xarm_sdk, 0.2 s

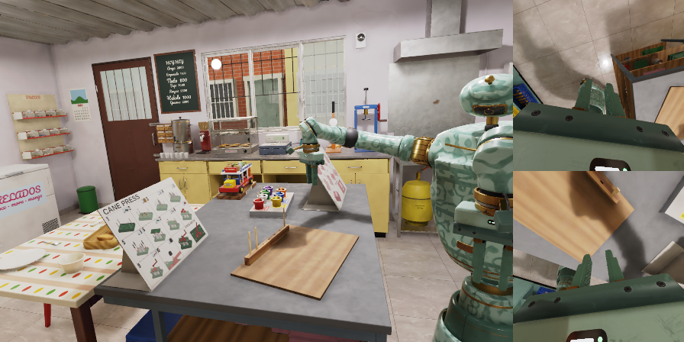R 494 -396 1093, 0 0 -100, 2 -100 0, 26. L 594 347 1100, 1 -1 -100, 41 -91 1, 24. Base. Camera 1111 656 1413, -34 -92 -21, -93 36 -7
right.set_servo_cartesian([494.1, -396.4, 1092.8, -179.8, 0.3, 1.3])
right.set_gripper_position(204)
left.set_servo_cartesian([593.9, 347.4, 1099.9, 179.2, -0.3, 24.0])
left.set_gripper_position(183)
base.move(0.0, 0.0, 0.0)

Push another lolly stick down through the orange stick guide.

right.set_servo_cartesian([494.0, -396.8, 1092.8, -179.7, 0.3, 1.3])
left.set_servo_cartesian([593.8, 347.1, 1100.2, 179.2, -0.3, 23.9])
base.move(12.7, -14.7, 6.4)
